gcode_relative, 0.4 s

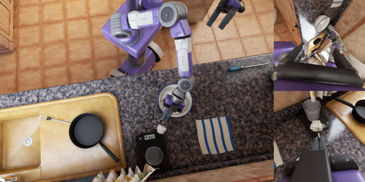R 503 -431 147, 8 -72 -69, -94 -28 18, 5. L 441 76 294, 0 -87 -49, 54 -41 73, 94. Camera 438 -582 1047, -15 19 -97, 81 59 -1

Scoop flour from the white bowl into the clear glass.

T1 G91 G1 X13.0 Y-80.1 Z2.4 A2.8 B0.8 C7.6 S0.0
